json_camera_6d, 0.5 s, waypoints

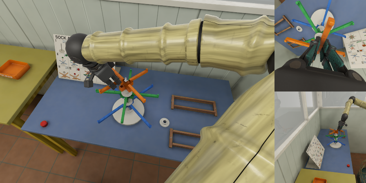R -101 -40 635, 27 37 89, -64 -62 45, 11. Camera 1552, 1 -59 -80
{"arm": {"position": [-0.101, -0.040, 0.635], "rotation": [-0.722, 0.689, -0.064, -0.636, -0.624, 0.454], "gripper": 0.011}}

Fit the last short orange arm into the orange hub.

{"arm": {"position": [-0.101, -0.028, 0.649], "rotation": [-0.723, 0.688, -0.064, -0.635, -0.624, 0.455], "gripper": 0.000}}
